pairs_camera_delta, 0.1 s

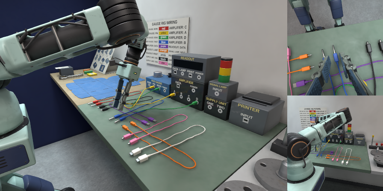R -112 39 745, -30 95 7, -65 -26 71, 28. Base. Camera 355, -3 -94 -35

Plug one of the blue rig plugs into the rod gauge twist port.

position x=+1 y=+21 z=+7 rotation rx=+0.3 ry=+0.1 rz=-0.3 | base forward=+0 left=+0 turn_left=+0.0
